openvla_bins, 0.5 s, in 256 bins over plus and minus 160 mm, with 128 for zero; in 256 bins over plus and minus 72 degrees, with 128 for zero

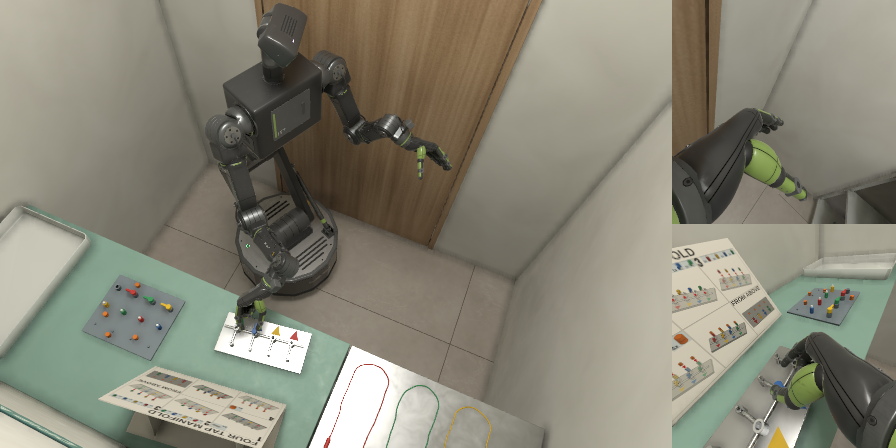R -263 313 1504, -4 97 23, -100 -4 -2, 19, tips 15 23 124, 15 70 125, 7 44 69, -10 41 61, -22 40 55. L 339 -181 1692, 32 95 3, -89 31 -32, 96, tips 15 12 123, 21 -106 124, 4 -106 125, -13 -107 122, -28 -104 102. Base. Camera 1542, 3 -50 -86

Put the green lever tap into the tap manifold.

65 107 124 129 110 98 49 128 128 128 128 128 128 128 128 130 128 127 131 128 128 130 128 128 128 128 128 128 255 128 128 128 128 128 128 128 128 128 128 128 128 128 128 128 128 128 128
